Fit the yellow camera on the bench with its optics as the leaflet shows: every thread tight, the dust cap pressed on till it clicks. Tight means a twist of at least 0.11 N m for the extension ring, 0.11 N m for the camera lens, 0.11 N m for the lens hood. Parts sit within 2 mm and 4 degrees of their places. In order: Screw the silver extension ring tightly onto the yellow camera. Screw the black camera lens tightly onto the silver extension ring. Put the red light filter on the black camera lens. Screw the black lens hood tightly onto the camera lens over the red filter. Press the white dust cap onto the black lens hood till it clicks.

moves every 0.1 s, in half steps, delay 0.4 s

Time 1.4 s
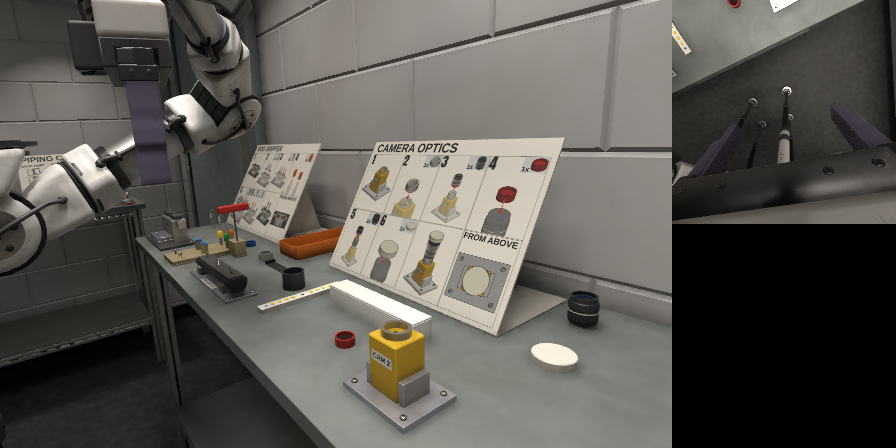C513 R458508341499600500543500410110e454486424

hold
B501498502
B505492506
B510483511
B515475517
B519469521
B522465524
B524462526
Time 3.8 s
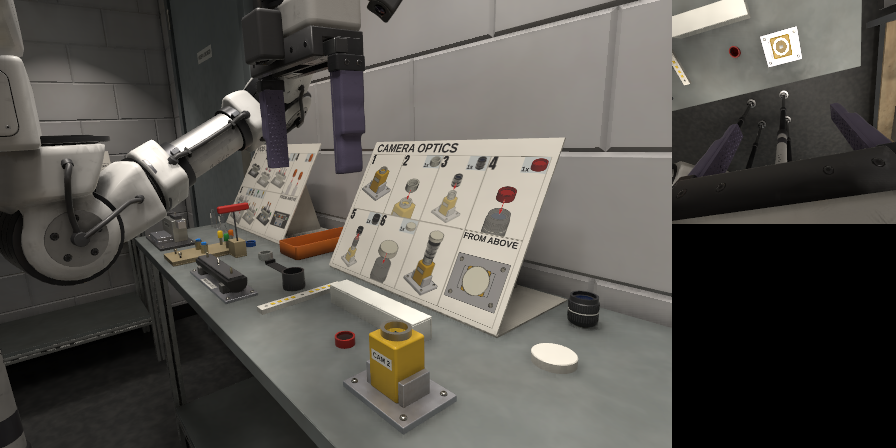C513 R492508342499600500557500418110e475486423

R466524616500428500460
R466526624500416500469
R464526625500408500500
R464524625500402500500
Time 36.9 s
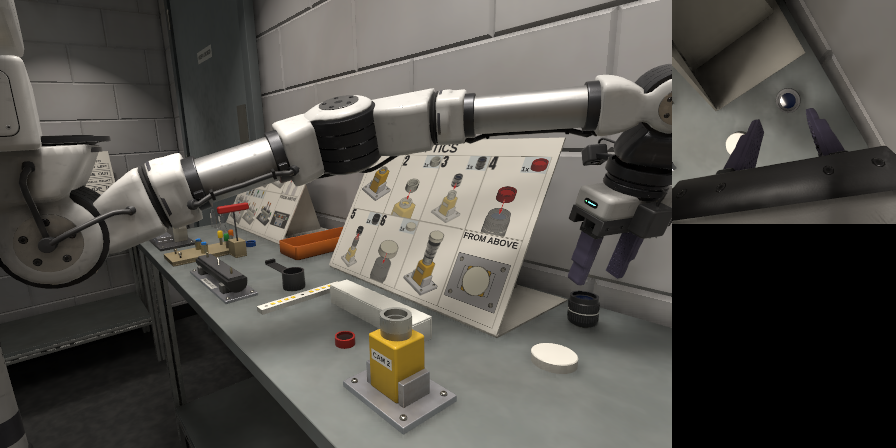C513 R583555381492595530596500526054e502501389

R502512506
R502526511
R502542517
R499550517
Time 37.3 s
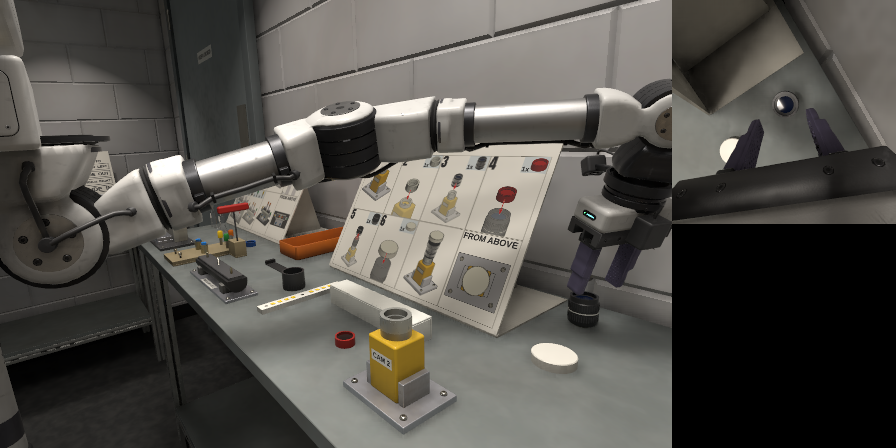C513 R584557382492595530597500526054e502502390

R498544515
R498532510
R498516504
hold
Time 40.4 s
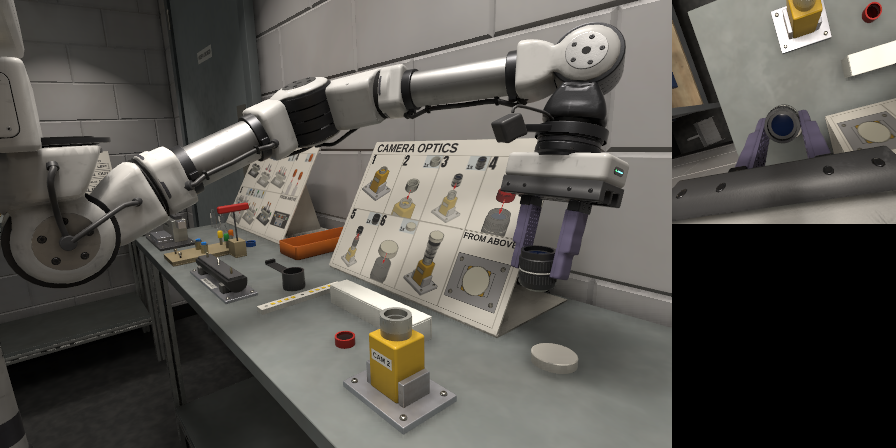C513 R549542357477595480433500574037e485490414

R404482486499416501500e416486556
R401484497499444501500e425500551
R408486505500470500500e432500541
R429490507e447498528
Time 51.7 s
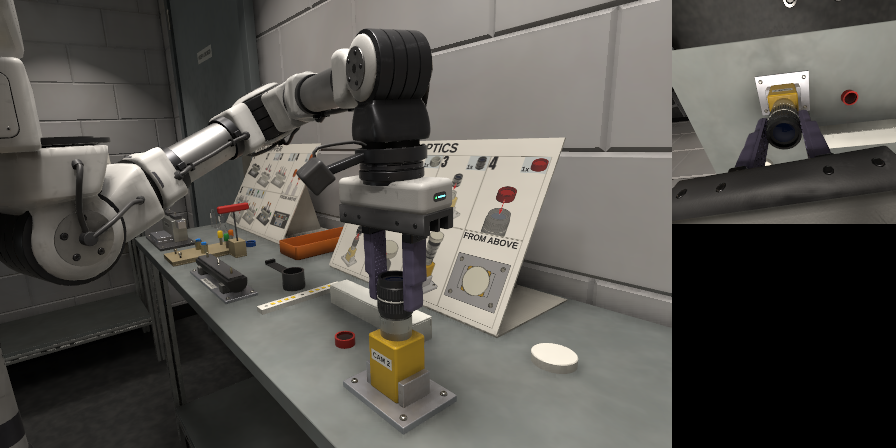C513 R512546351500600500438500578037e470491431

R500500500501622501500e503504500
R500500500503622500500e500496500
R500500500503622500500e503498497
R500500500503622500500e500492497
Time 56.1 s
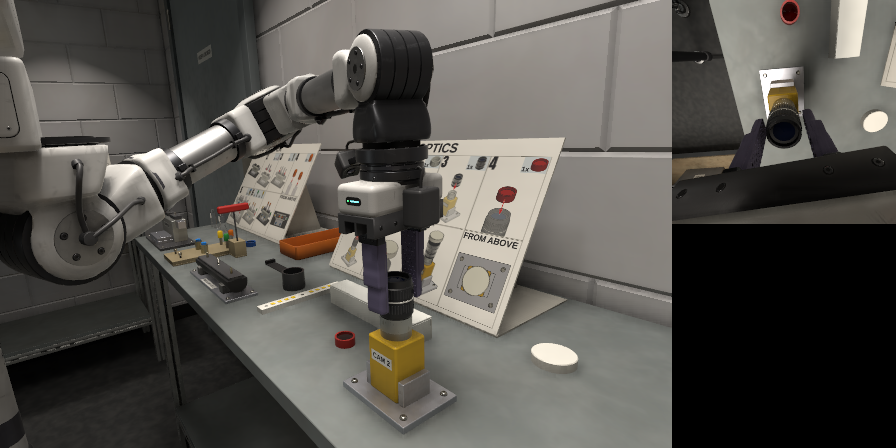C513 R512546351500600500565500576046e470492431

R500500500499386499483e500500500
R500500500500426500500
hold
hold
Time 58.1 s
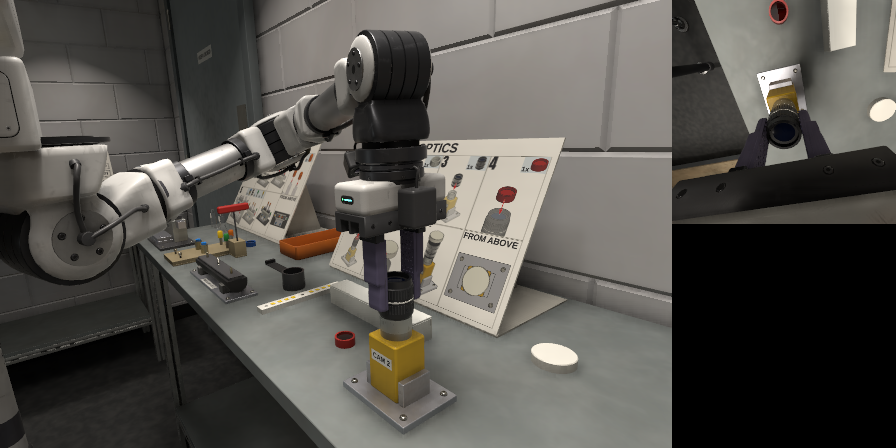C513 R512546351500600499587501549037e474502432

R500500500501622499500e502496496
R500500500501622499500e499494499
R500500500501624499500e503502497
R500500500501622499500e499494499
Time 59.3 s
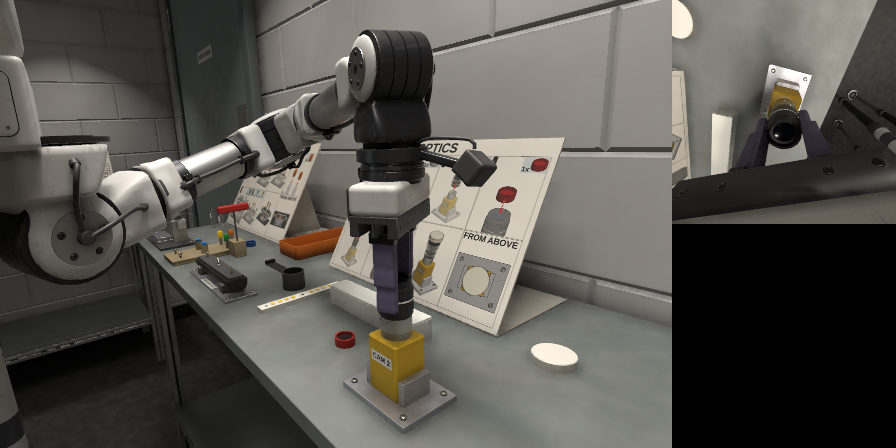C513 R512546351499600500448499415037e474501431

R500502500499492499500
R501500499499450499500
R500500500500406500500
R500500500500382500500
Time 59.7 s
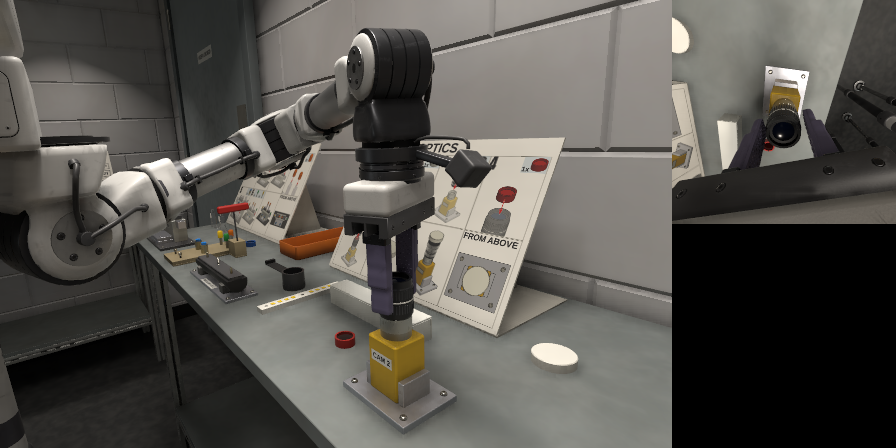C513 R512545351500600500443500418047e474501431

R500500500499378499500
R500500500497378500500e489478499
R500500500497378500500e497496500
R500500500499378499500e501506501
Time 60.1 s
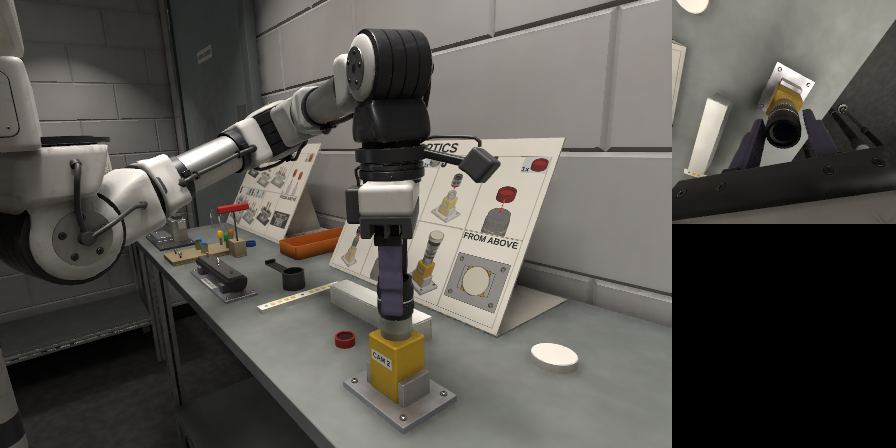C513 R512546351500600501497501400047e472495431

R500500500500378500500e499494499
R500500500500378500500e499496499
R500500500499378499500e500502500
R500500500499378499500e499500501
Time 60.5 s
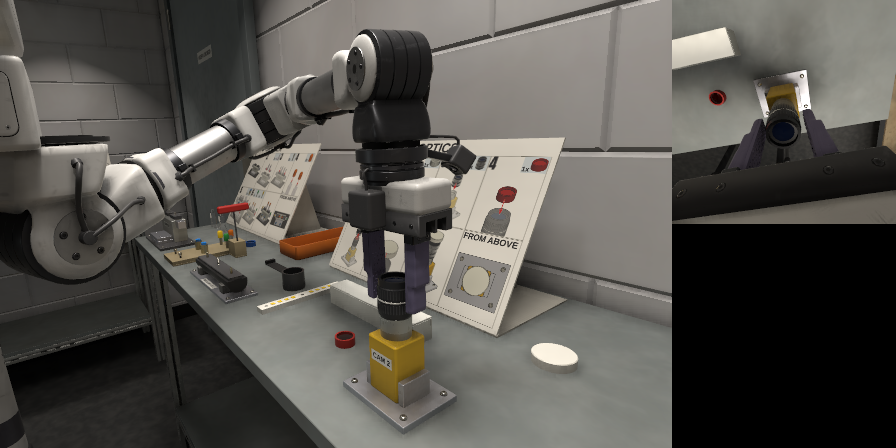C513 R512546351500600500569500427047e470492431

R500500500499378499500e501504501
R500500500500378500500e500500500
R500500500499378501500e503506500
R500500500499378499500e497494500
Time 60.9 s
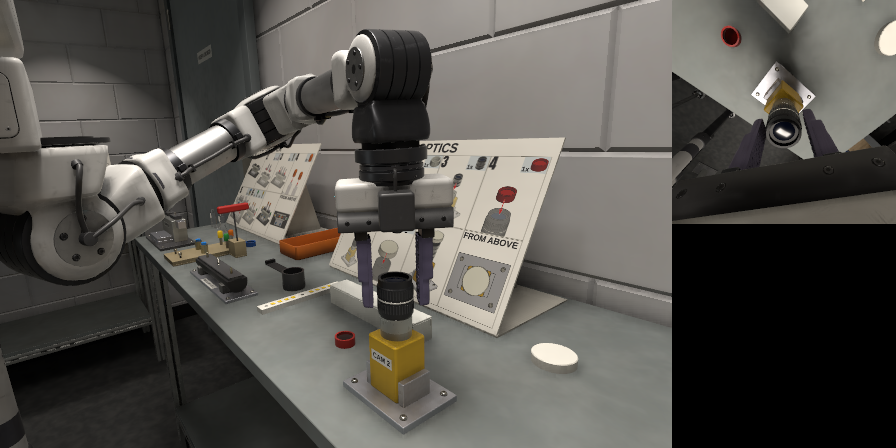C513 R512546351500600500600500508047e470492431

R500500500499378499500e499498501
R500500500500378500500e500500500
R500500500500378500500e501504501
R500500500500378500500e503506500
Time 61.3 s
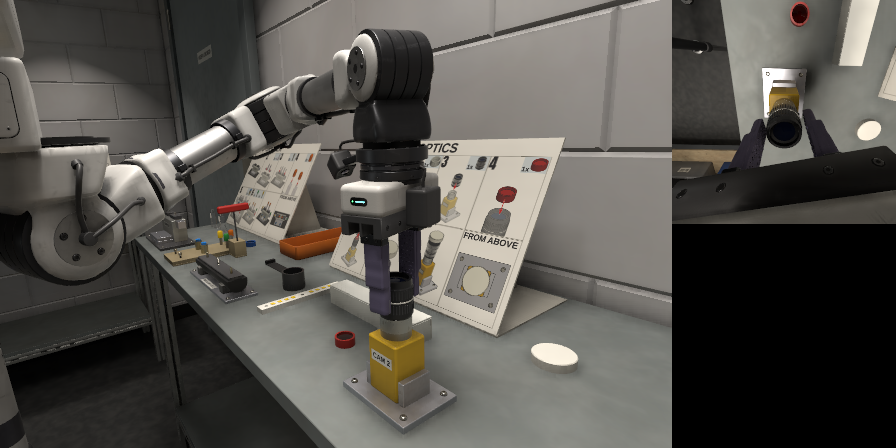C513 R512546351500600500546500589047e470492431

R500500500499386499500e499498501
R500500500499426499500
R500500500500472500500
hold
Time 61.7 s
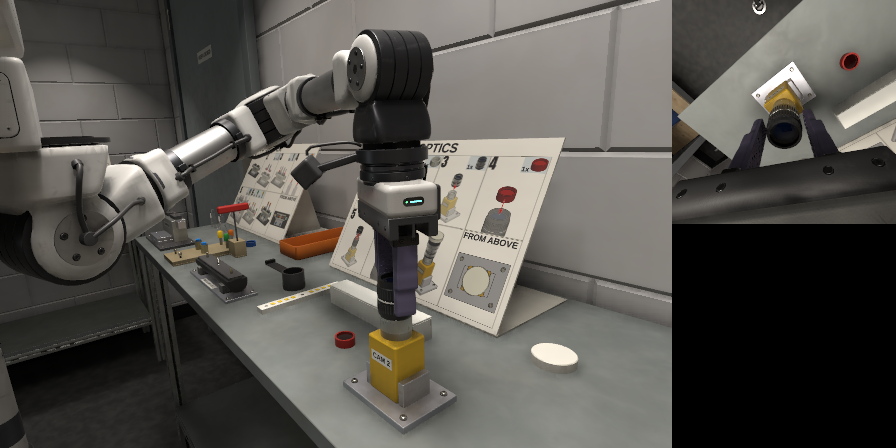C513 R512546351500600500470500595047e470492431

hold
R500500500500500500483
hold
hold
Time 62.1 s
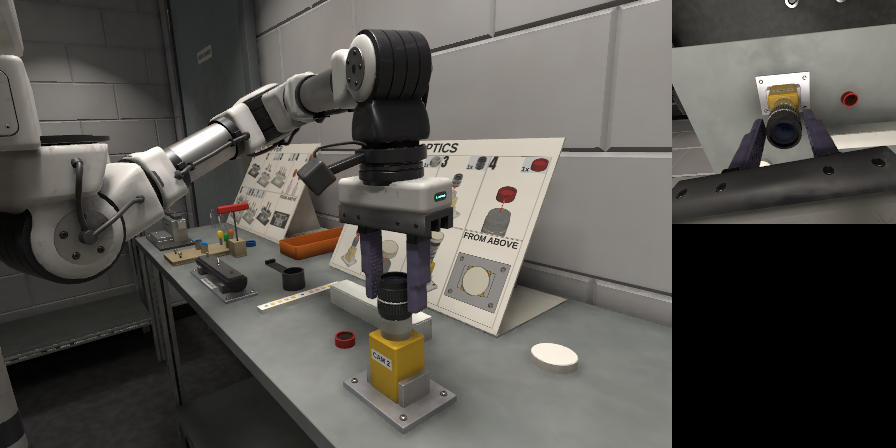C513 R512546351500600500432500573047e469491431

hold
hold
hold
R500500500500508500500
R500500500500548500490
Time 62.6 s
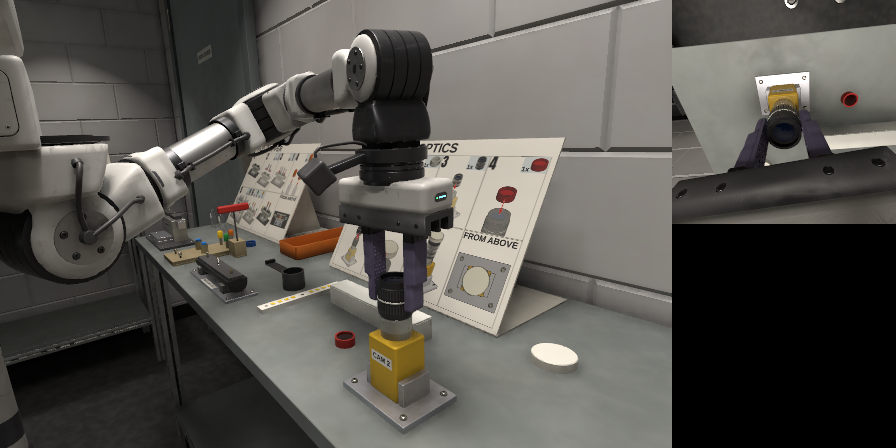C513 R512546351500600500432500573037e470491431

R500500500500590500500e517542504
R500500500500610500500
R500500500500612500500
R501500499501614499500e511524501
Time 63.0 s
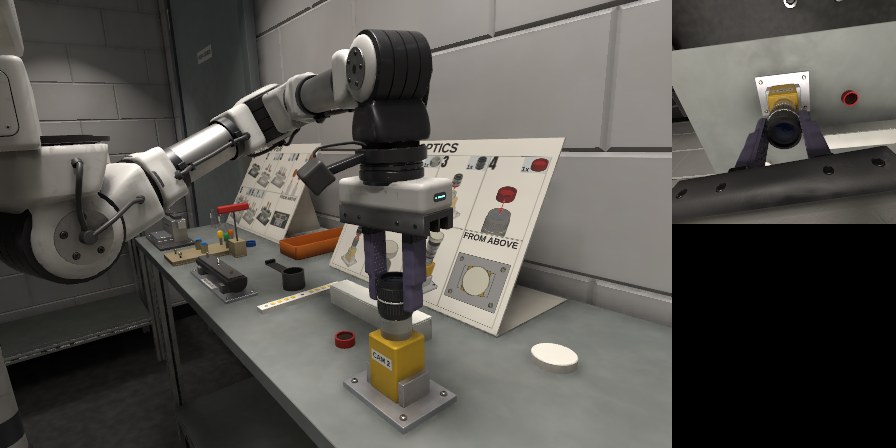C513 R512546351500600500437500577037e470491431

R501498499501614501500e507510499
R501498499503614500500e506510500
R500498500501614499500e499500501
R501498499501614499500e499494499
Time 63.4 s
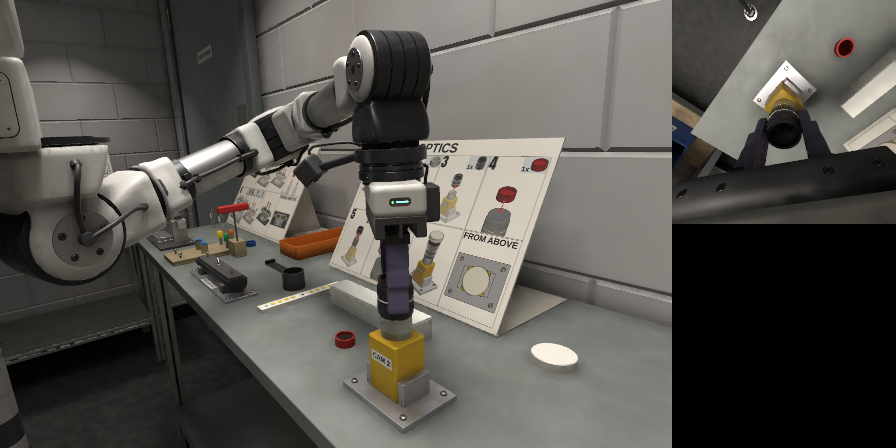C513 R512546351500600500511500599037e473500432

R501498499501614499500e497486497
R501498499501614499500
R501498499501614499500e501498499
R501498499501614499500e501498499
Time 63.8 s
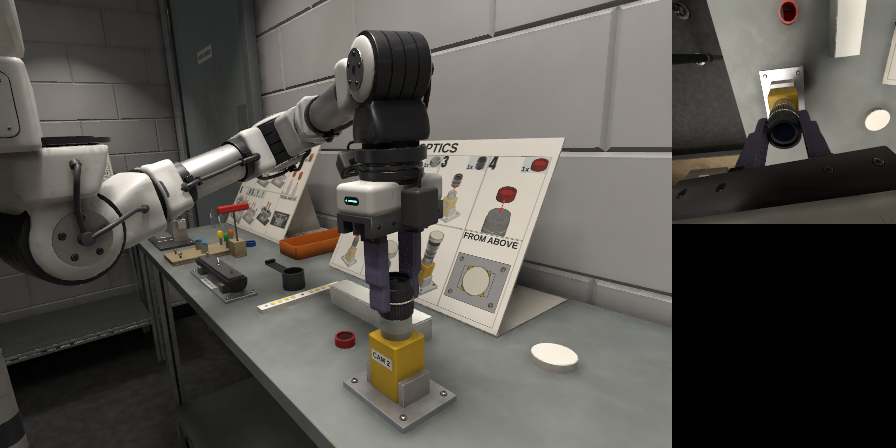C513 R512546351500600499587501550037e474502432

R501498499501614499500e496486498
R500498500501614499500e500500500
R500498500501614499500e500498500
R500498500501614499500e501498499
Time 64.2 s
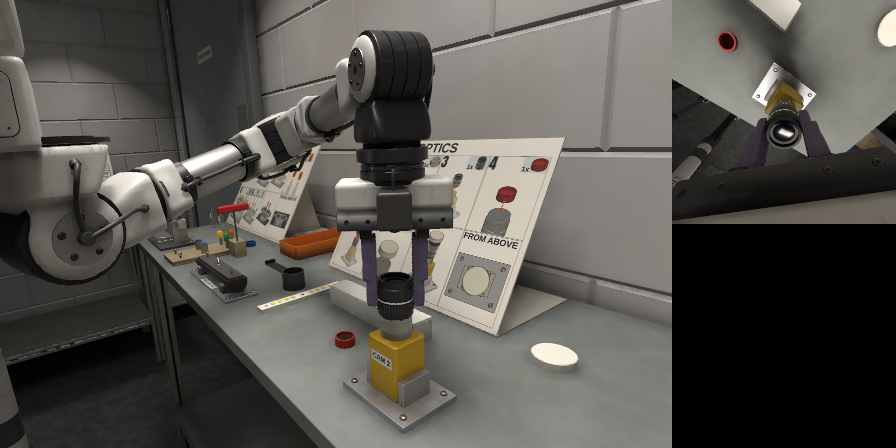C513 R512546351499600499595501469037e474502432

R500498500501614499500e497492500
R500498500501616499500e499496499
R500498500501610499500e503506500
R500498500501584499500e497492500
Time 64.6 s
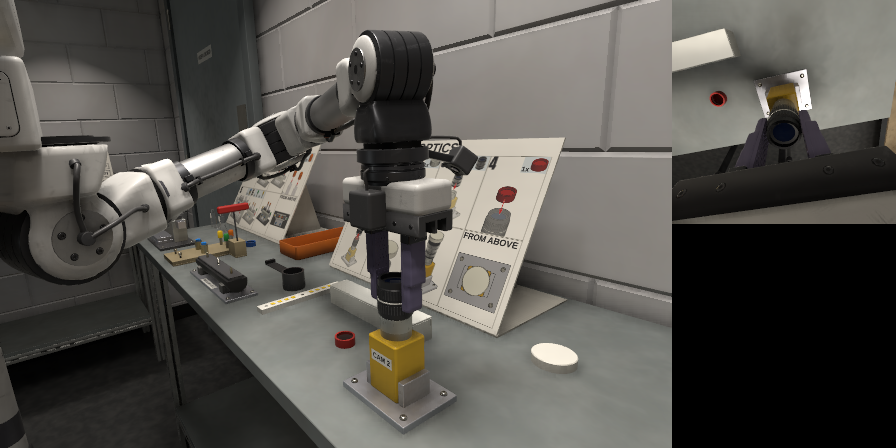C513 R512546351499600500540500409037e474502432

R500498500501556499500e493482501
R500498500500530497500
hold
hold
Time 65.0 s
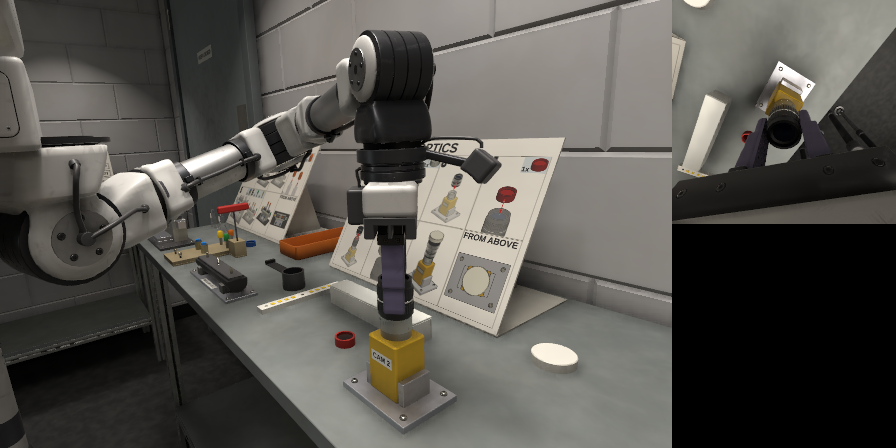C513 R512546351499600500472500404037e474502431

hold
hold
hold
R500496500
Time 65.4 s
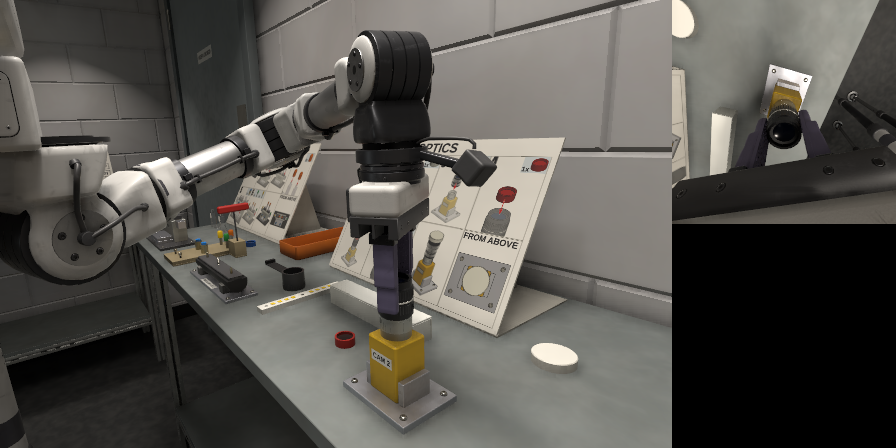C513 R512546351500600500455500411037e473501432

hold
hold
R500496500500522500500
R500496500500538500500
R500496500501530499500
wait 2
R499496501500504500514
hold
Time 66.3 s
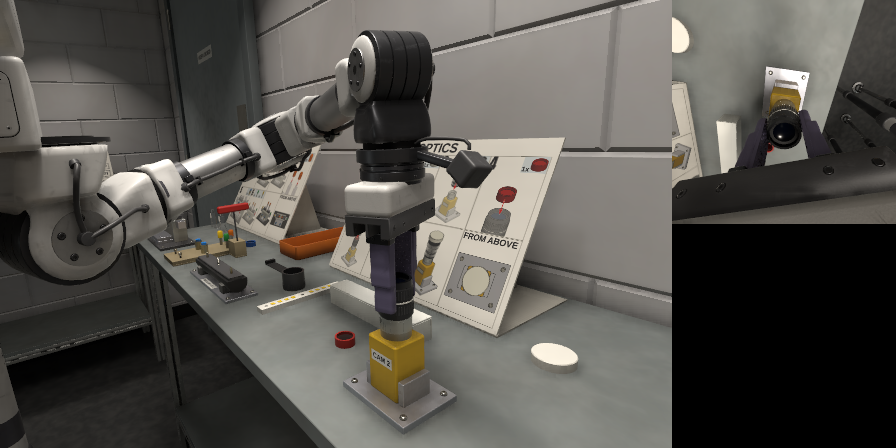C513 R512546351500600500442499418037e474502432

hold
hold
hold
R500500500
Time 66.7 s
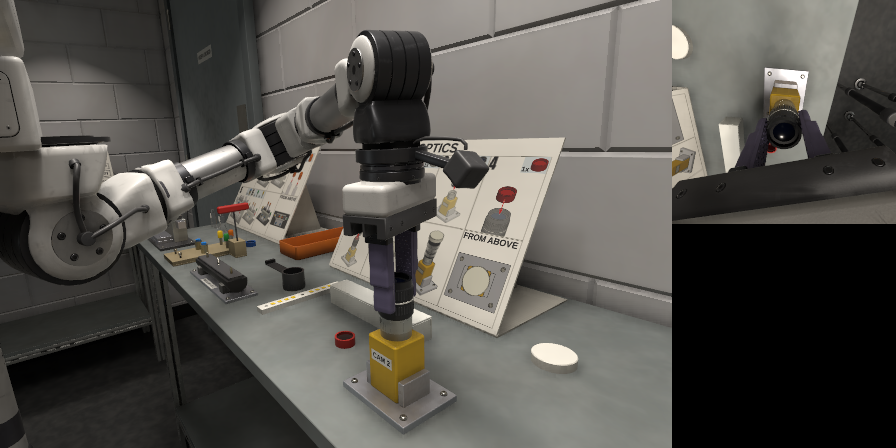C513 R512546351500600499440499420037e474503432

R501498499
R501480499500498500500
R496460501500496500500
R479448513
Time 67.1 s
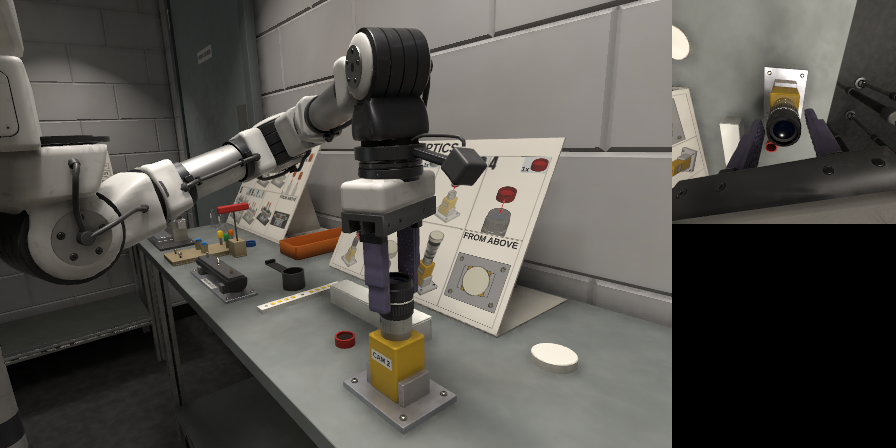C513 R512545351500600500439500421051e474503432

R461452529500498500491
R438490550500486500500
R423534564500468500500e412514560
R431554567500440500500e399510558
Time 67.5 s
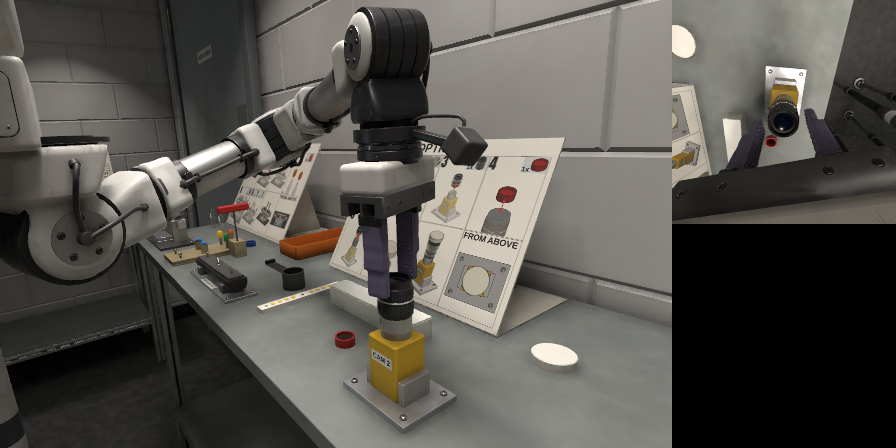C513 R510538352500600500440500420051e473499432

R451554565499414501500
R482548567499400501500
R507548568499404501500
R521566556501430501500
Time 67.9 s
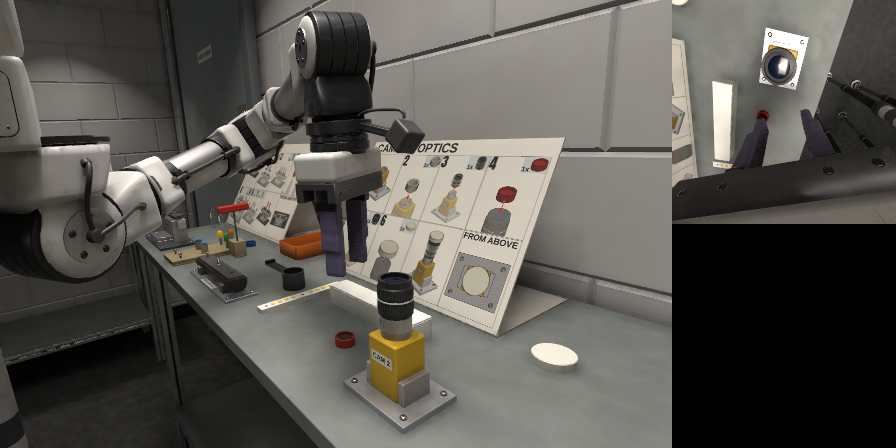C513 R496541364501600500461500408042e456500443

R522582542501458501500
R514574522500480500500
R505552509
R500526500
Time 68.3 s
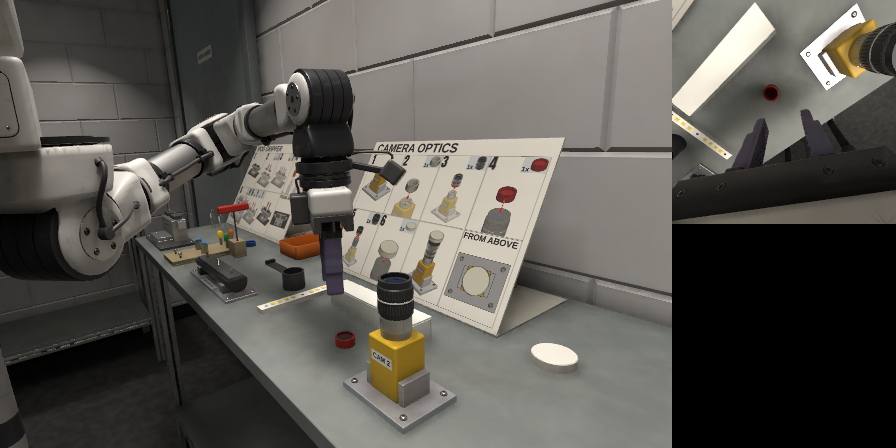C513 R495551377500600499521499402042e442501448

hold
hold
R500500500
hold
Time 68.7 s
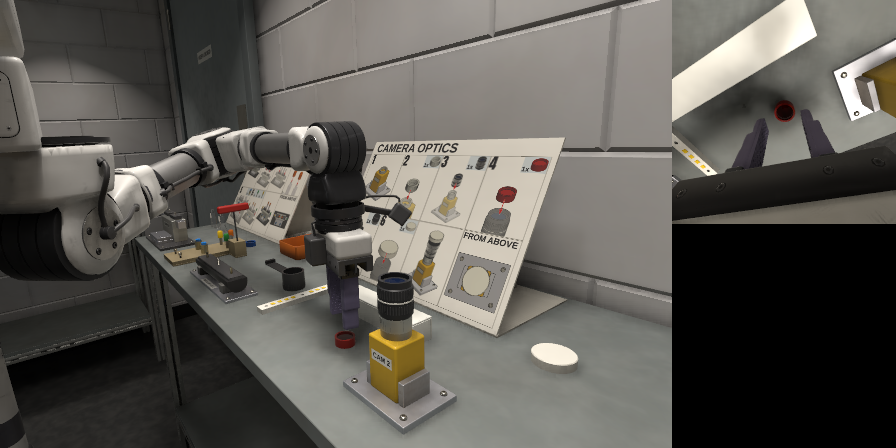C513 R497565381500600500533500406042e440507450

hold
hold
R500502500
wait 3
R500512500
R501524499
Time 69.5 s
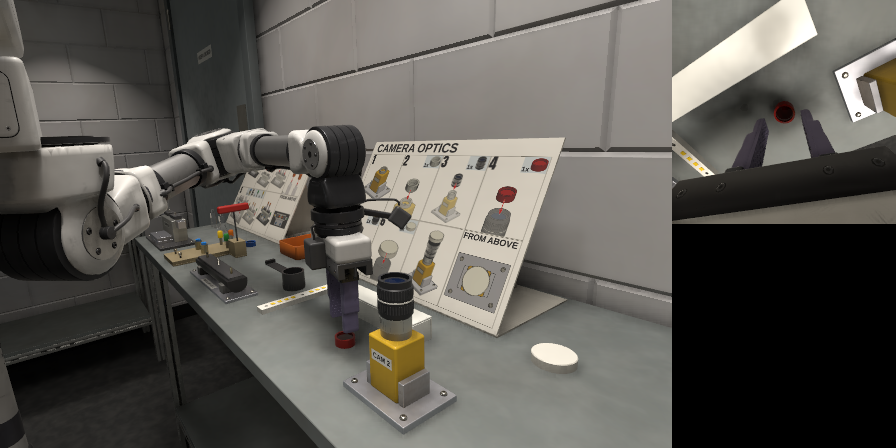C513 R497565381500600500533500406042e440507450

R501528499
R500524500
R500514500
hold
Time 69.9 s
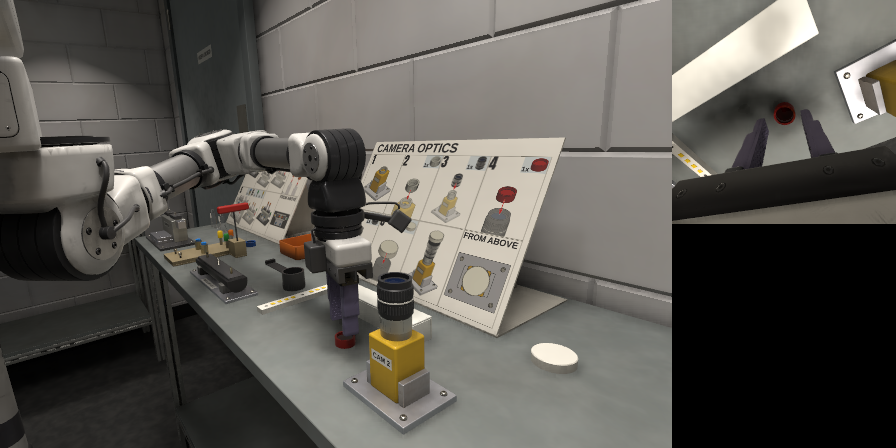C513 R498568380500600500533500406042e440508450

hold
hold
R500500500500500500460
R500500500500500500460
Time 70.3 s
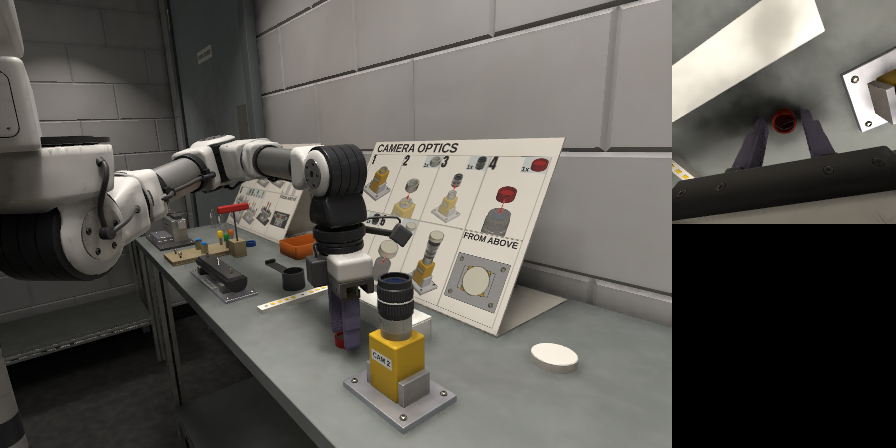C513 R498571380500600500533500406042e441510450

R500500500500500500460
hold
R500500500500500500470
hold
R500488500
R500468500500496500500
R500438500500482500500
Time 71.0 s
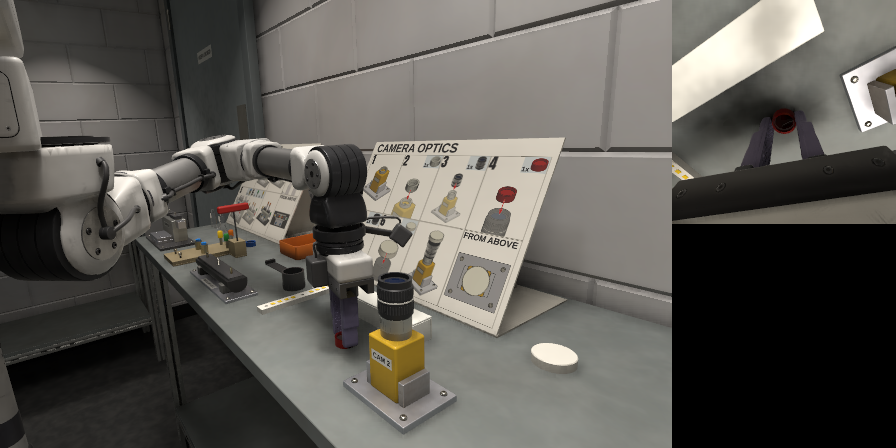C513 R498571380500600500533500406028e441510450

R499408499500462500500
R499384499500442500500
R499370499500426500500e477406475
R505366488500418500500e497418470
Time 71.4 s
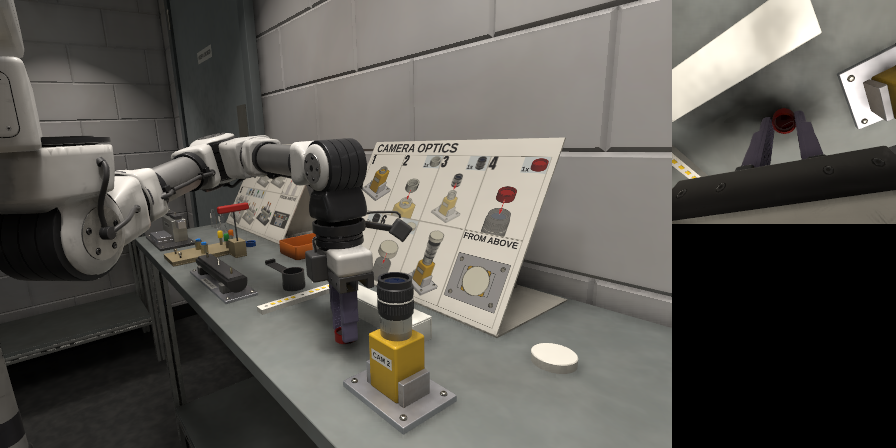C513 R498568380500600500534500406027e441508450

R514368471500414500500e518428466
R527392443499416501500e559452461
R542428412499420499500e596468449
R551468395499438499500e618488443
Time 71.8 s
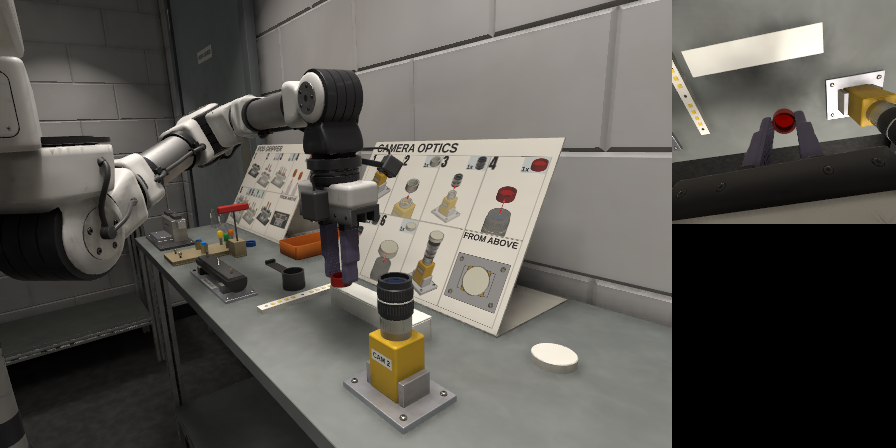C513 R498541380500600500573500432027e437489445

R551502395500460500500e620508442
R542526417499480499500e596526455
R526540450499492499500e557528476
R513534478
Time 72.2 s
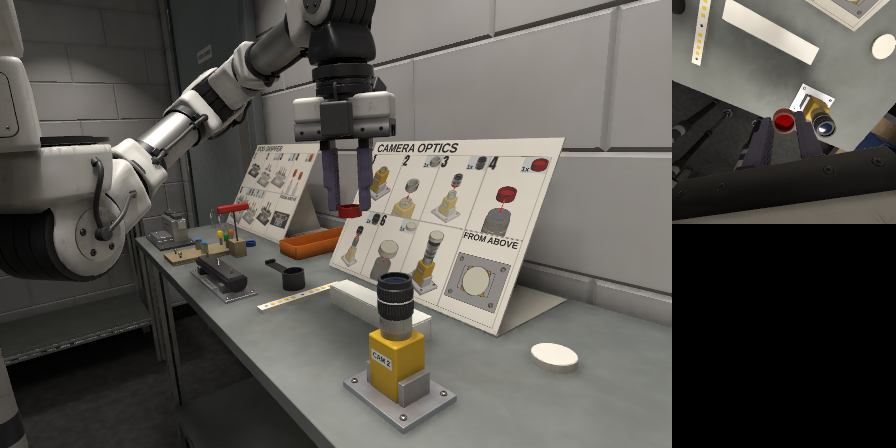C513 R504522366500600500599500484027e455481435

hold
hold
hold
R501518501
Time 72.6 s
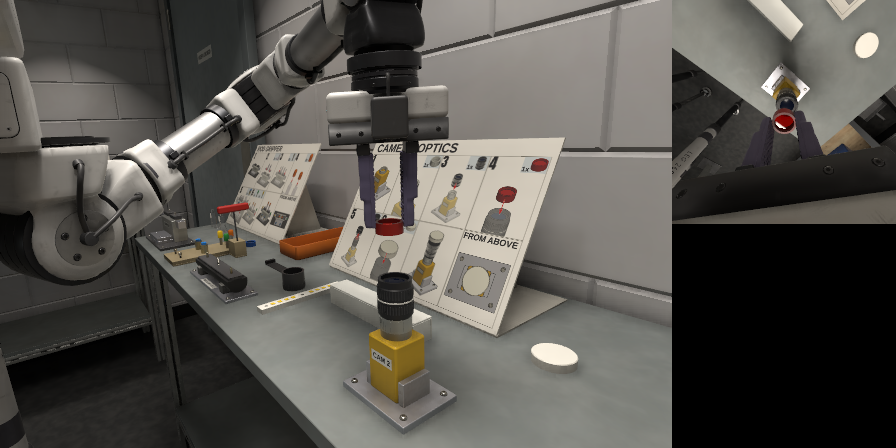C513 R511526352500600501600500498027e468485429

R500534503
R500540503
R501534501
R500520500
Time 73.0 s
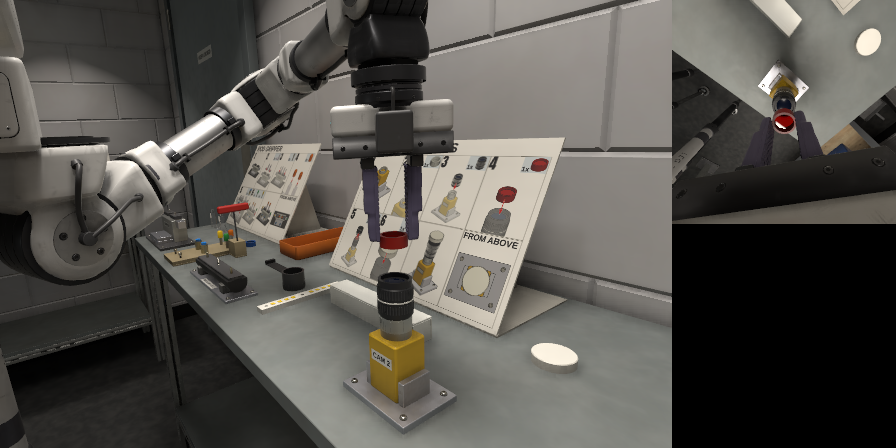C513 R512528351500600500600500497027e469486429

hold
R500500500
hold
hold
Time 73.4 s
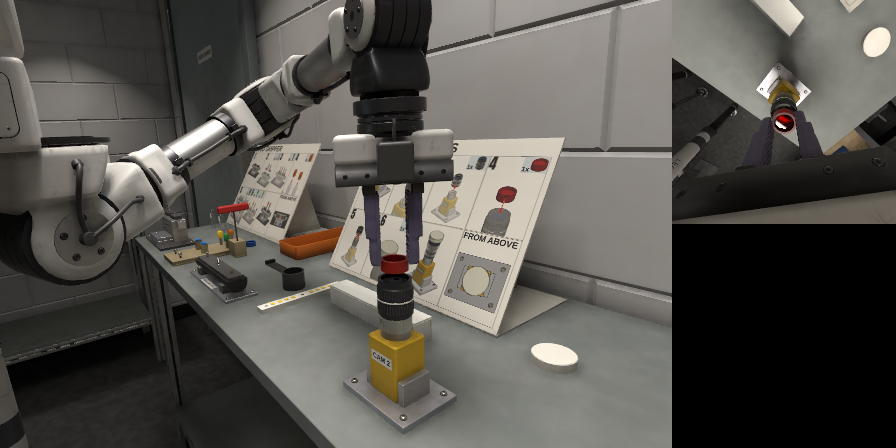C513 R512535352500600500600500498027e469489430

R500502500
R500506500
R500508500
R500508500
R500506500
hold
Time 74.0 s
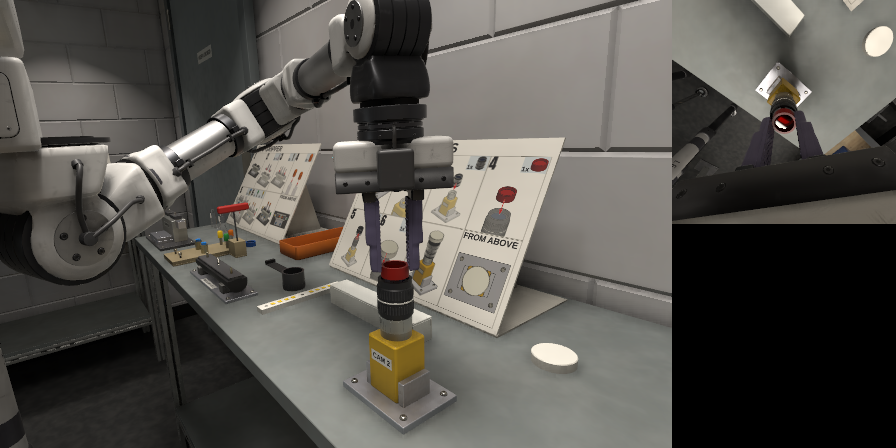C513 R512536352500600500600500497027e469489430

R500502500
hold
hold
R500500500500500500515
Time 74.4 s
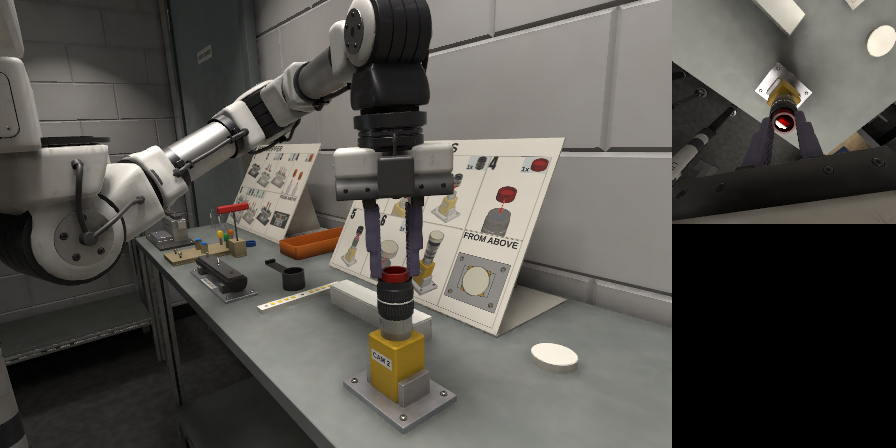C513 R512538352500600500600500497027e469490430

R500500500500500500512
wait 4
R499490501500498500500
R498470504500494500500
R489464526500476500500
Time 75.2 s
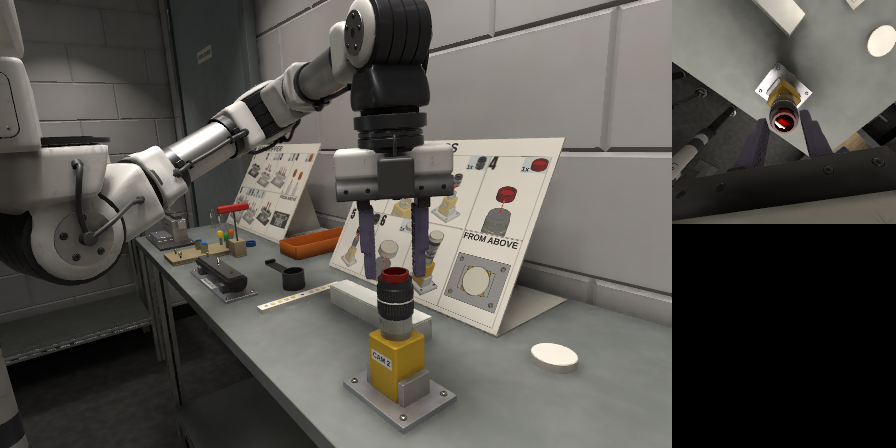C513 R512538352500600500600500497039e469490430

R474472561500446500500
R461490586500422500521e409492551
R456508595500408500500e406516557
R459520593500402500500e402514550
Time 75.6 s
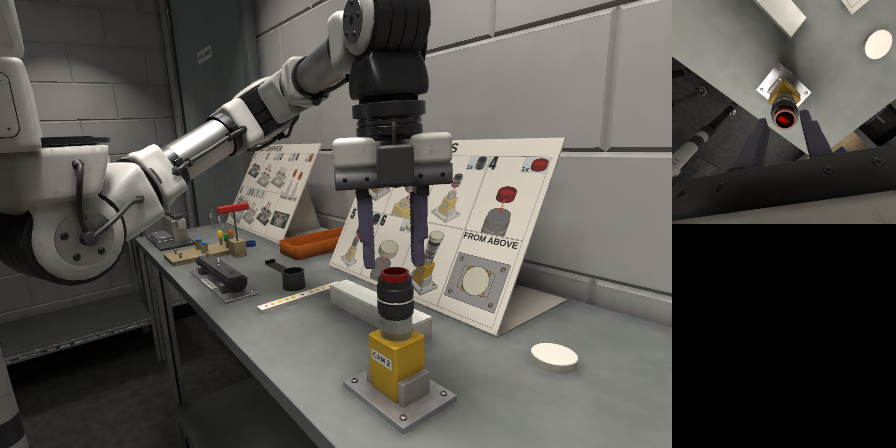C513 R512534353500600500600500501039e469488430

R461522588500400500500
R463520584500400500500e399500528
R463522581500402500500e411520526
R466522582500402500500e408512517
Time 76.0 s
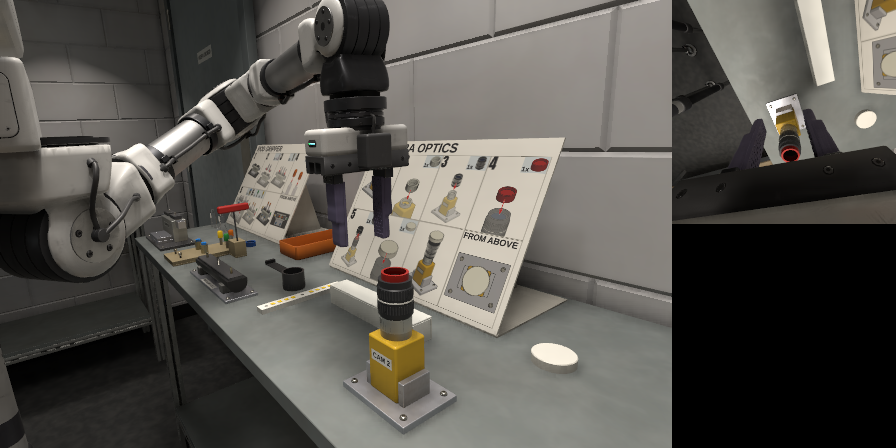C513 R504533370500600500583500556055e452487439

R464520580500400500500e403496506
R463520579500400500500e412510506
R463522581500402500500e418520504
R464522586500402500500e415510495
